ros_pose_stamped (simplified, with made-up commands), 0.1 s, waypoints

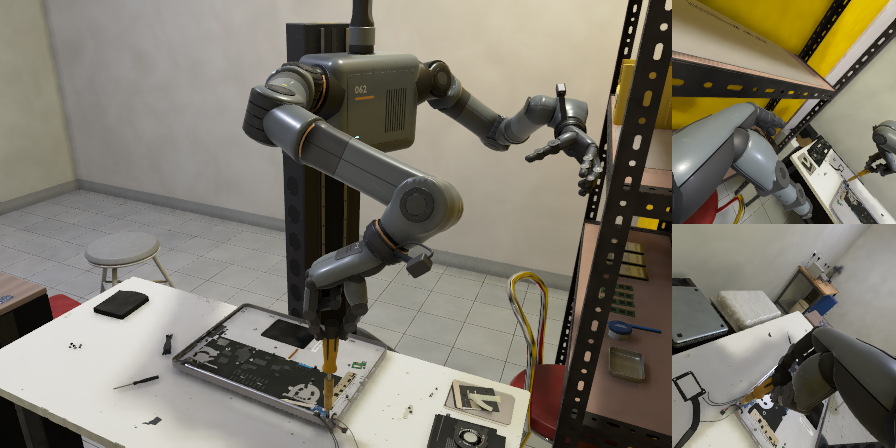R 582 -497 172, -6 -5 -100, -70 -71 8, 7, tips 16 29 123, 25 60 125, 6 45 63, -14 43 56. L 547 104 295, -5 -92 -38, -99 0 12, 96, tips 17 13 122, 29 -106 124, 6 -107 125, -18 -107 121. Camera 1070 -865 582, -73 57 -38, 61 79 1
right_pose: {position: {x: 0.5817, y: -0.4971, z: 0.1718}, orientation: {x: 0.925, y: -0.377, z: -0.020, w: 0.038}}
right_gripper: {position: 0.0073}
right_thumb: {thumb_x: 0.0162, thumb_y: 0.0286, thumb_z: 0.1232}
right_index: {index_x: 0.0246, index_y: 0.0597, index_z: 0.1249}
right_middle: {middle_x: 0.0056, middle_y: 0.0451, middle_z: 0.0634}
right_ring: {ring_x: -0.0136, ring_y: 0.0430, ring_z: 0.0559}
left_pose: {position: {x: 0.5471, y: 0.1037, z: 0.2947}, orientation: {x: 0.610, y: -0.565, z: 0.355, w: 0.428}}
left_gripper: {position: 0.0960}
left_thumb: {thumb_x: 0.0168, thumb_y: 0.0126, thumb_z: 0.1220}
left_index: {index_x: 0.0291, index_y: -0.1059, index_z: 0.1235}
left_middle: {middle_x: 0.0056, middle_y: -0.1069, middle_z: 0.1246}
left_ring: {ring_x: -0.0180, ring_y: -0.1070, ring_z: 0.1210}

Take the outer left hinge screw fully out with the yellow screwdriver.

right_pose: {position: {x: 0.5815, y: -0.4976, z: 0.1729}, orientation: {x: 0.925, y: -0.377, z: -0.020, w: 0.038}}
right_gripper: {position: 0.0000}
right_thumb: {thumb_x: 0.0210, thumb_y: 0.0465, thumb_z: 0.1182}
right_index: {index_x: 0.0228, index_y: 0.0422, index_z: 0.1185}
right_middle: {middle_x: 0.0056, middle_y: 0.0453, middle_z: 0.0641}
right_ring: {ring_x: -0.0134, ring_y: 0.0429, ring_z: 0.0573}
left_pose: {position: {x: 0.5469, y: 0.1039, z: 0.2949}, orientation: {x: 0.610, y: -0.565, z: 0.355, w: 0.428}}
